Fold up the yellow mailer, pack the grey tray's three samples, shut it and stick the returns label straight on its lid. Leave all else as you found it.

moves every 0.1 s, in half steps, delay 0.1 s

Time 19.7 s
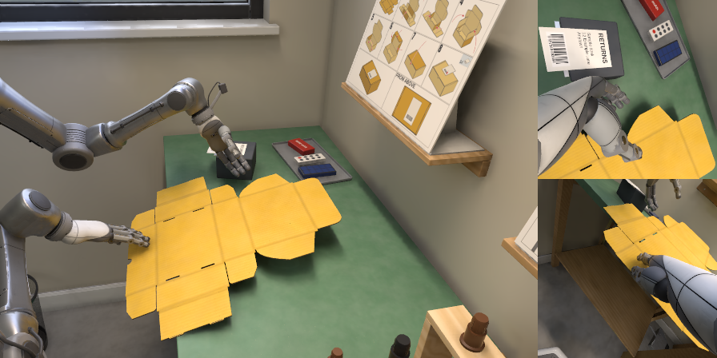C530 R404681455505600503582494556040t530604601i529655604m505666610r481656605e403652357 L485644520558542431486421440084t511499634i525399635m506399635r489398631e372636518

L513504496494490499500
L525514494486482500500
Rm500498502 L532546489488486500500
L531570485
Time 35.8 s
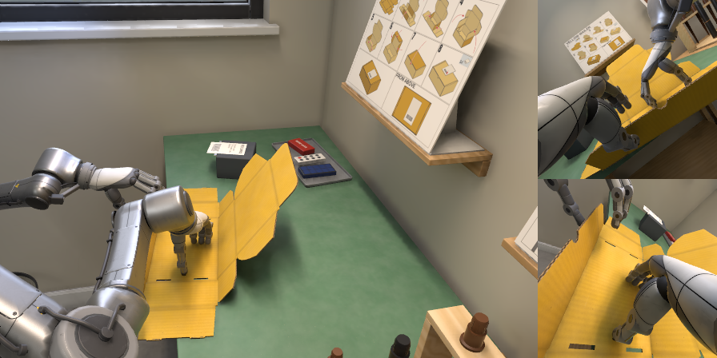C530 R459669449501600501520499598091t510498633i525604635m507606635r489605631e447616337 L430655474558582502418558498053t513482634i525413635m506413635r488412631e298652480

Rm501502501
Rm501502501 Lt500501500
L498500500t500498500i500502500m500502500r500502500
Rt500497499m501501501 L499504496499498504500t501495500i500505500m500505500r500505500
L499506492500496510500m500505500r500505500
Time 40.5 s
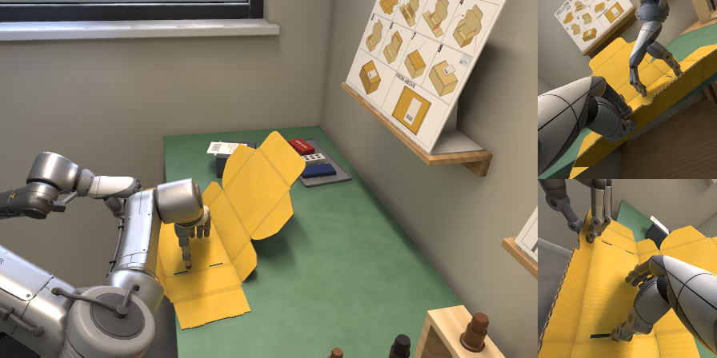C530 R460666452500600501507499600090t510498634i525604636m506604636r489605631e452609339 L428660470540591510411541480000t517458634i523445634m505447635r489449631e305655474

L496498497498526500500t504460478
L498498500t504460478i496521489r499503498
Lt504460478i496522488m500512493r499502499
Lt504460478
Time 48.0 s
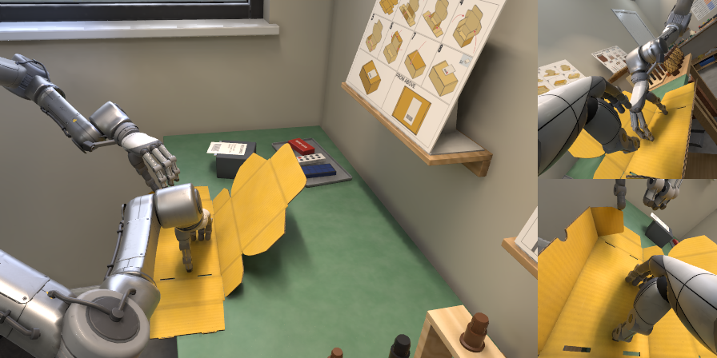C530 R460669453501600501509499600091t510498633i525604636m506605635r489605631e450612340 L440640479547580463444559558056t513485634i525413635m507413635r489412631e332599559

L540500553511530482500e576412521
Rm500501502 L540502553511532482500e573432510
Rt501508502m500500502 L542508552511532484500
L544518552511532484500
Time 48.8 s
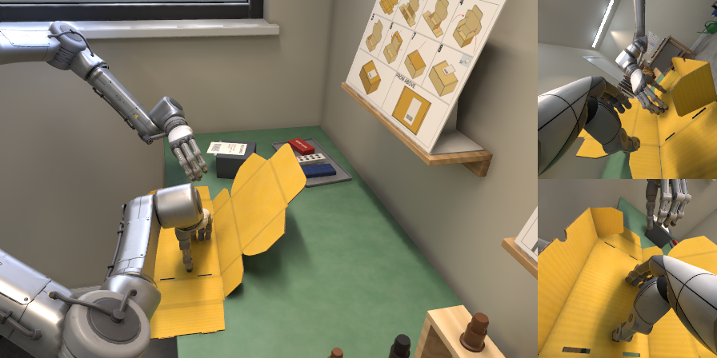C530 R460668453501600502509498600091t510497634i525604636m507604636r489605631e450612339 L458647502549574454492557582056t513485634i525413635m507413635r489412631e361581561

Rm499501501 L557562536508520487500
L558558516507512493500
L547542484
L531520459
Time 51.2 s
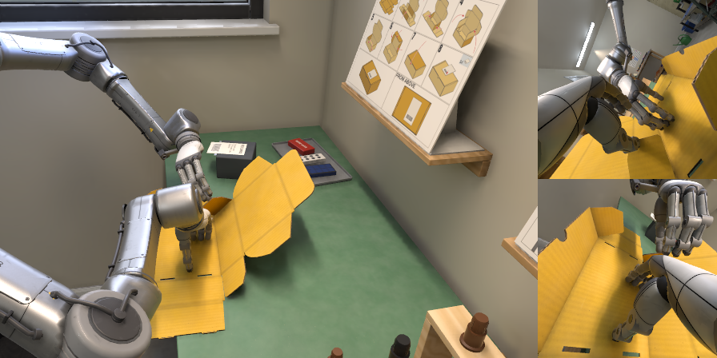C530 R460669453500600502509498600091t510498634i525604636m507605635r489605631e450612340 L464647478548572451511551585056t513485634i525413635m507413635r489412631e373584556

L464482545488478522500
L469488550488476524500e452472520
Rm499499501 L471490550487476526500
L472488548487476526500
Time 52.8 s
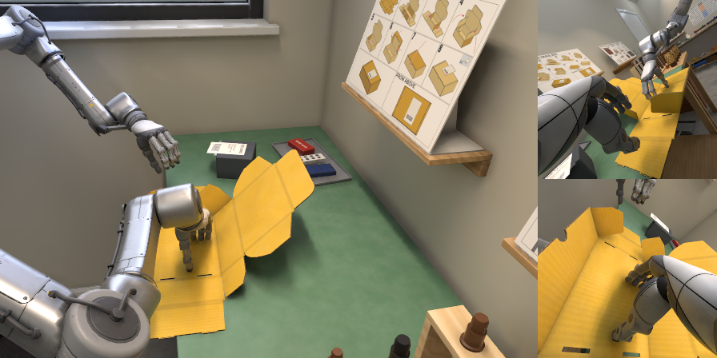C530 R460668453501600502509498600091t510498634i525604636m506604636r489605631e450612340 L432648517541582460441558557056t513485634i525413635m507413635r489412631e329571566

L483556519
L497566504502496500500
L505572495e519552493
L508564489
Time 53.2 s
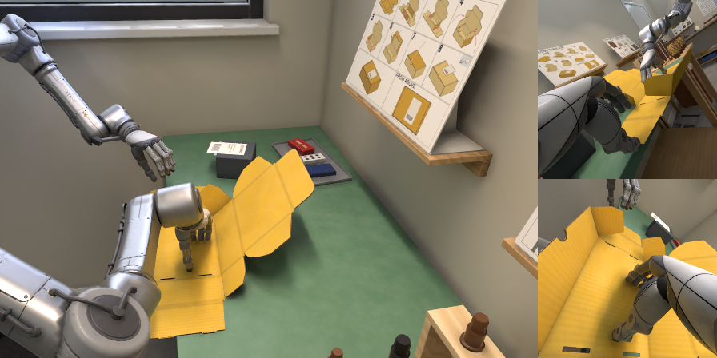C530 R460669453501600501509499600091t510498634i525604636m506605635r489605631e451612340 L426661523544582463437558552056t513485634i525413635m507413635r489412631e325578565

Rm499498502 L519538473
L527512460500500500500
L521498471
L510498488
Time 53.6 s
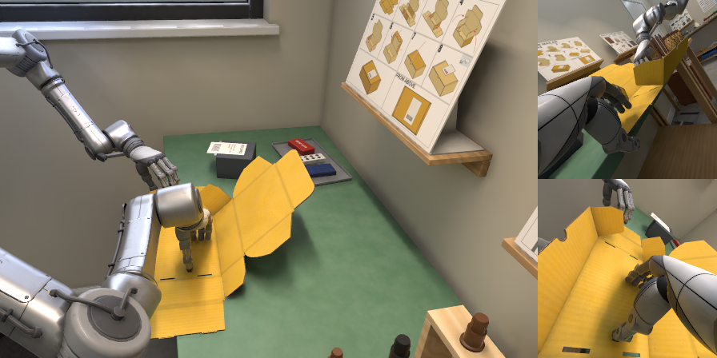C530 R460669453501600501509499600091t510497634i525604636m506605635r489605631e451612340 L430670519544582463437558552056t513485634i525413635m507413635r489412631e329587564

hold
hold
L505470495
L510440488
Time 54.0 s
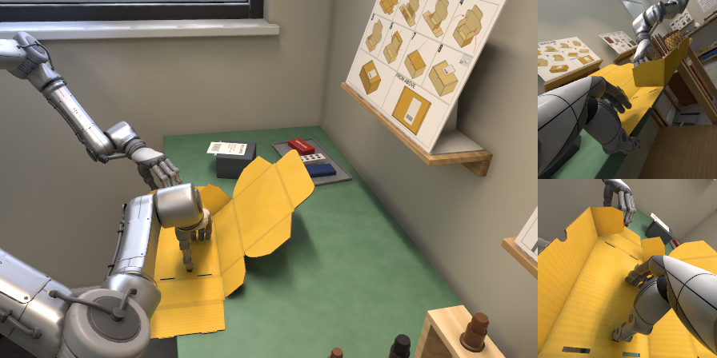C530 R460669453501600501509499600091t510497634i525604636m506604635r489605631e450612340 L431670517545582463437558552056t513485634i525413635m507413635r489412631e330588563

L516418478
L520408467t500499500
L522406453
L523410439
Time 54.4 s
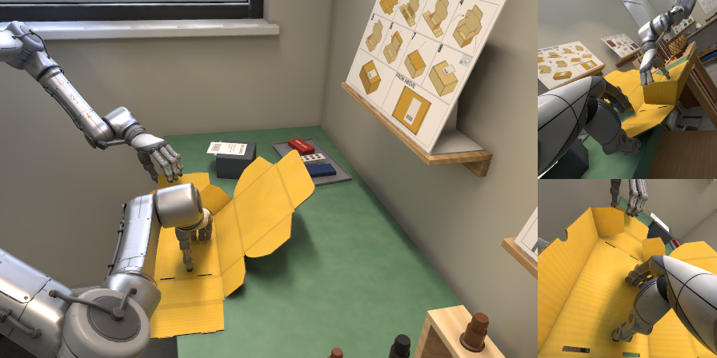C530 R460669453501600501509499600090t510498634i525604636m506605635r489605631e450612340 L434655513545582464437557552058t512488634i525413635m507413635r489412631e328580565

Rt501509501 L523424425t500497500
L523436415
Rm501497502 L522452404t501496500
L521466398
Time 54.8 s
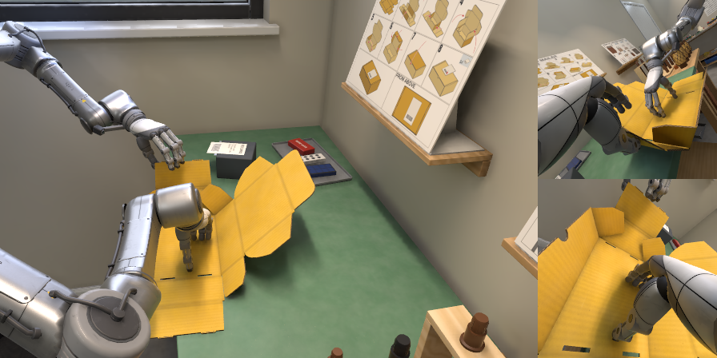C530 R460668453501600501509499600090t510498634i525604636m506605635r489605631e450612340 L438639499544582464437557552058t512487634i525413635m507413635r489412631e327583564

L522486396t501496500
L522504396
Rm501497501 L520524396
L518532404t501496500
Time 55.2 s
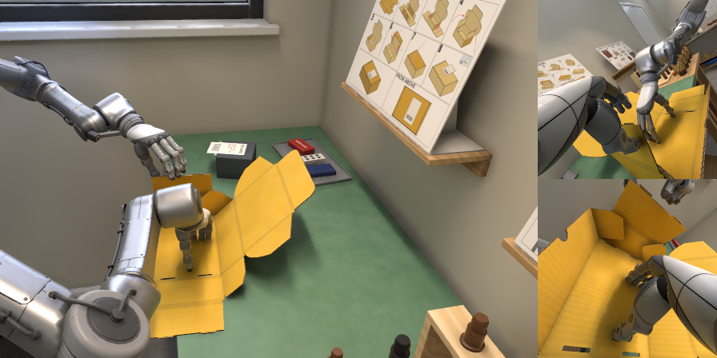C530 R460668453501600502509498600090t510498634i525604636m506605636r489605631e450612340 L443635478544582464437557552057t513486634i525413635m507413635r489412631e332606556

L511524437
L503508480
L493488531
L487470567t500499500
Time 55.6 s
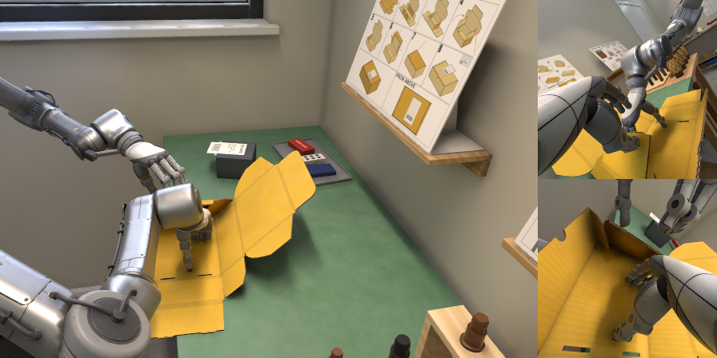C530 R460668453501600502510498600090t510498634i525604636m506605636r489605631e450612340 L445639465544582464437557552054t513483634i525413635m507413635r489412631e337621547

L484468582t500502500
Rt501508501m501496501 L485470587t500503500
L485470587t499503500
L483468586t500503500
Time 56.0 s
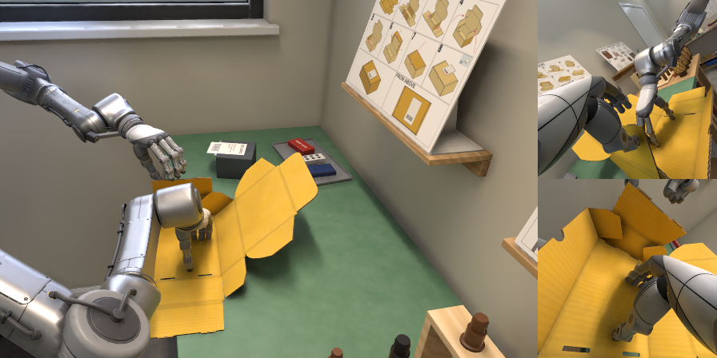C530 R460668453501600502510498600090t510498634i525604636m506605635r489605631e450612340 L442633480545582463437558552054t513483634i525413635m507413635r489412631e330602558

L484462582
L488460573
Rm501496501 L492472547
hold
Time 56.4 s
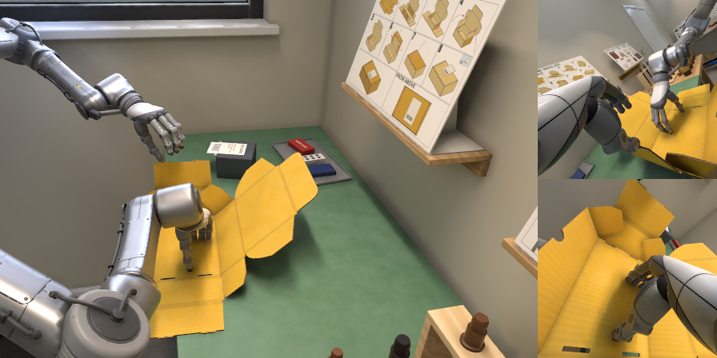C530 R460668453501600502510498600090t510498634i525604636m506605635r489605631e450612340 L439627496545581463437558552056t513486634i525413635m507413635r489412631e326575566

L500498500
hold
R499512494t501506502i500502500m501498501r500502500 L503498494502500502500t500501500i500498500m500498500r500498500
R497474491 L511492484507506507500t499504500i500496500m500495500r500495500
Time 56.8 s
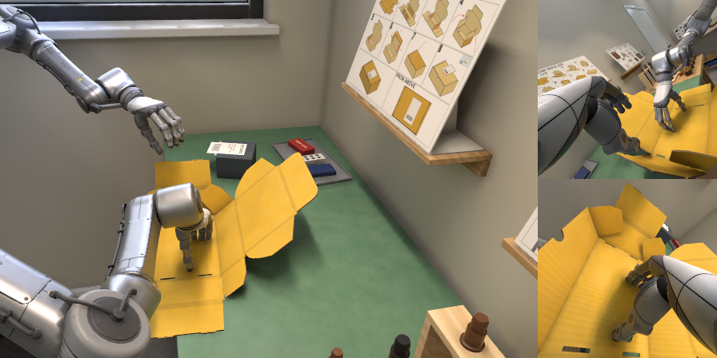C530 R460669453501600501510499600090t510498634i525604636m506605635r489605631e450612340 L438624500545582463437558552057t513486634i525413635m507413635r489412631e326570566

R496430489t501505501m501498501 L519486471510510512500i500496500
R497398483502498498500t500497500m500501500 L522480465514512513500
R494400475505496497500t499494498m499503499 L518480465516512515500
R496428463514492492500t499494498 L518480467516512515500
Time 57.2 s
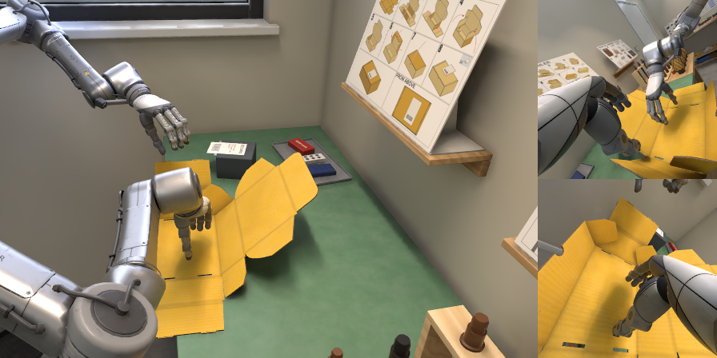C530 R460657451501600501509499600086t511502635i525606636m507603636r489607631e453606337 L442623496537587466436550559064t512489634i525409635m507408635r489408631e336562567

R500460453520486487500 L520482465514512515500
R503480446525482482500t500498500 L522490463516512515500
R505484444528482480500 L521498463516512513500
R503486444528482480500 L521504463516512513500
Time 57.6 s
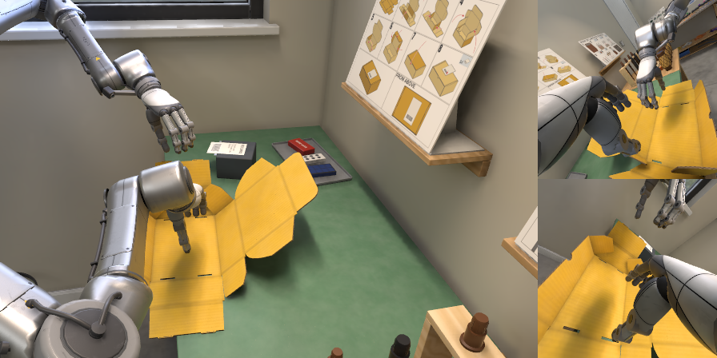C530 R460647444507599512502488599093t510497633i525606636m506606635r489607631e451602323 L445620491526592472437539568065t512490634i525409635m507408635r489408631e352545564

R503486446528482480500 L519510463516514513500e592440463
R503488446528480480500 L519518463516514513500e595446455
R505490446530480481500 L517526460516514511500e593458453
R505490446530482481500 L517530460518514511500e595462445
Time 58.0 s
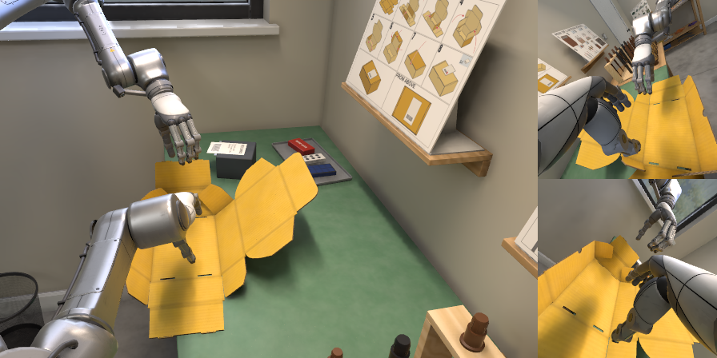C530 R462643433520591536483467593094t510496634i525606636m506606635r489607631e443598306 L450623483514597482442523578065t512490634i525409635m507408635r489408631e370533557

R505488448528482480500 L517530460516514511500
R505490448528482480500 L517530460516514511500
R506490450525484482500 L516528464515514509500e604430392
R506492466516490491500 L510516479511508506500e571448415
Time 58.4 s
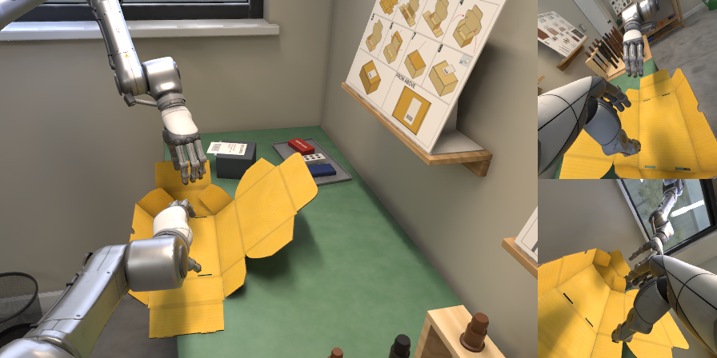C530 R463640423526578557465453581094t510496634i525606636m506606635r489607631e440583294 L453630475504600492449509586065t512490634i525409635m507408635r489408631e389524544

Le529478460
R496498501500498500500
R495498505 L493500503
hold
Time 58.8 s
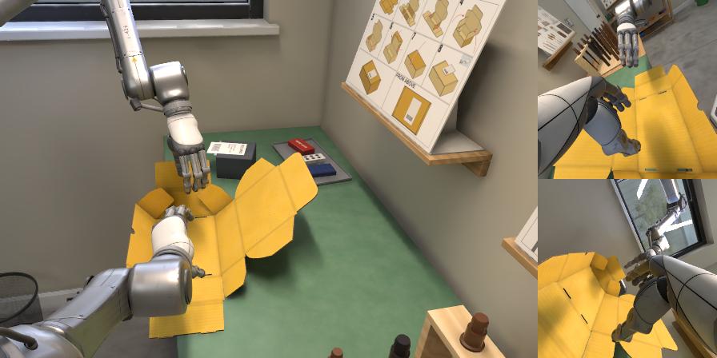C530 R464639418527573563459449576094t510496634i525606636m506606635r489607631e442572294 L455632473501600497452503588065t512490634i525409635m507408635r489408631e397517534

hold
R498500500
L495500495
hold
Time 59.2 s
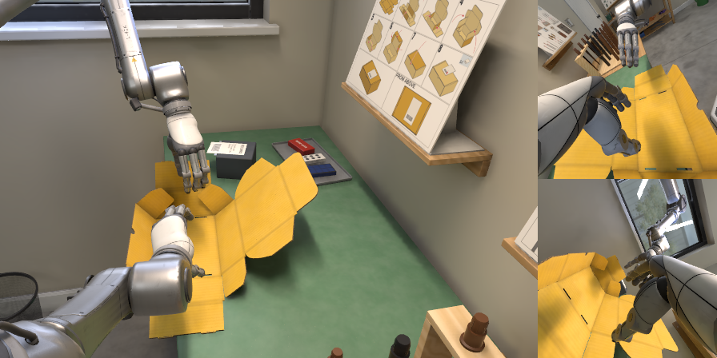C530 R464639419527573563459449576094t510496634i525606636m506606635r489607631e442572294 L455632473501600497452503588065t512490634i525409635m507408635r489408631e397518534

L492500499
hold
hold
hold
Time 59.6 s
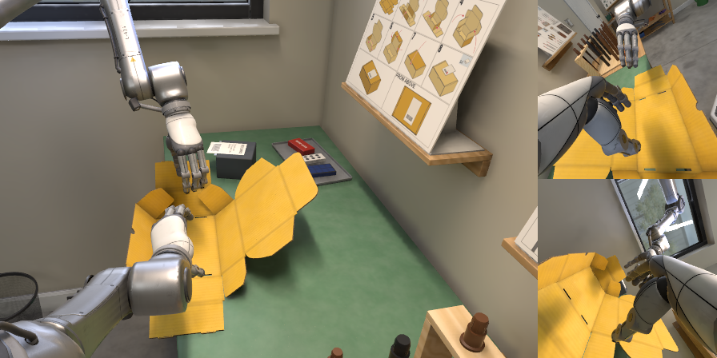C530 R464639419527573563459449576094t510496634i525606636m506606635r489607631e442572294 L455632473502600497452503588065t512490634i525409635m507408635r489408631e396519536

R524522502499500504500t500502500i500499500m500497500r500497500 L501542496500502500500e505570529
R550546502499502508500t501506500i500495500m500493500r500493500 L503584496502502500500e511622544
R566558507498502510500t501509500i500492499m500490500r500491500 L504610503504502503500e514634535
R566560505496502511500t502510500i500490499m500489500r500490500 L504610503e518622515
